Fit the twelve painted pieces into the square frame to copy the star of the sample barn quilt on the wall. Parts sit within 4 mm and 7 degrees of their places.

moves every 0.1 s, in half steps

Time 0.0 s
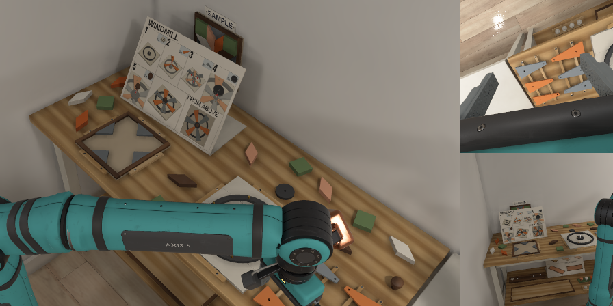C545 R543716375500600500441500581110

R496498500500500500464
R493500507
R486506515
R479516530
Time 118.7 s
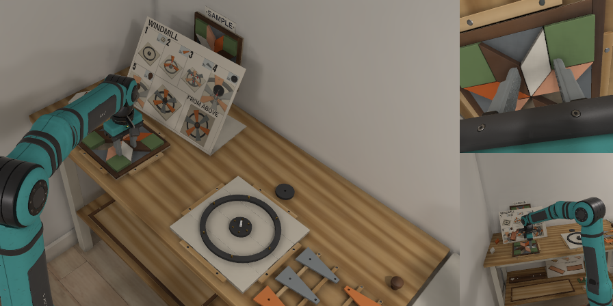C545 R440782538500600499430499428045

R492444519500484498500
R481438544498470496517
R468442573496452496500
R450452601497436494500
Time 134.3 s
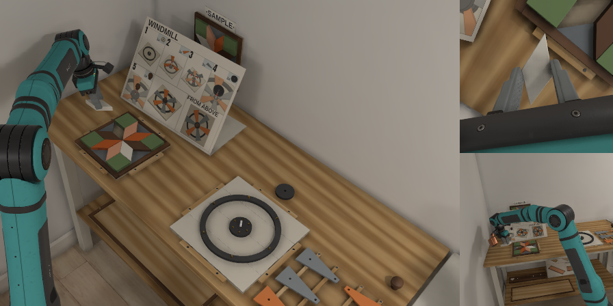C545 R415774579524597501502501400037

R578498405498610500500
R571500411498604500500
R564502420498592500500
R553508435500574498500
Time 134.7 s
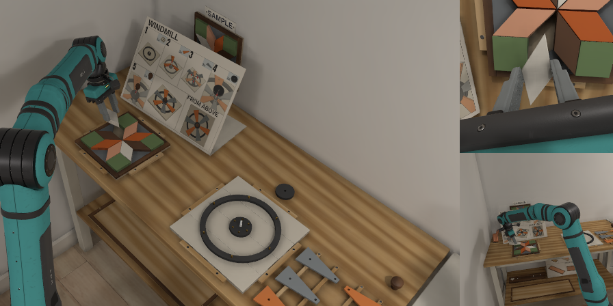C545 R426774566520597488448500415037

R539516452500556498500
R523518468500534500500
R512518483
R505510492500506500500
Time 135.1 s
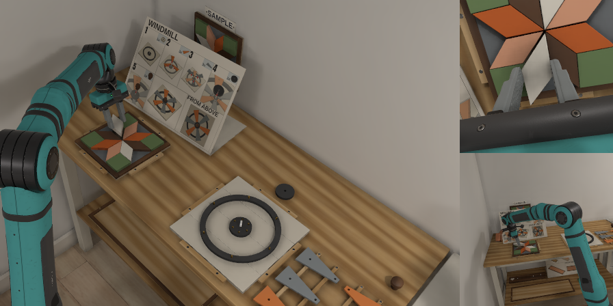C545 R430777561518597484432500426037

hold
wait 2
R498498498
R498500498
R500504498
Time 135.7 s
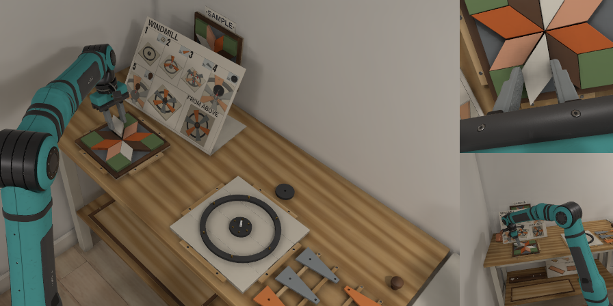C545 R430778561518597484432500427037

R500508498
R500510496
R500510496
R500508496
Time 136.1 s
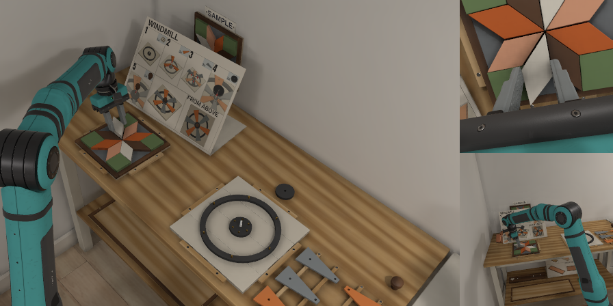C545 R431780561518597484432500427037

R502506496
R502504498500502500500
R502504498
R500504498
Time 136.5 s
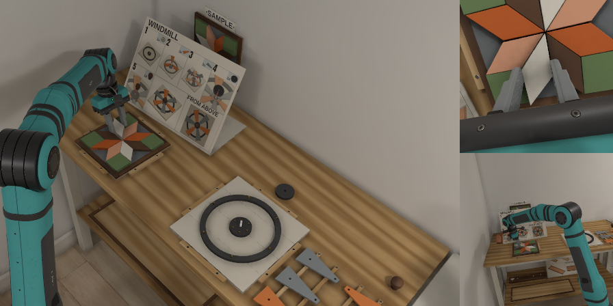C545 R431781561518597483432500427037

hold
R500502498
hold
R500502498
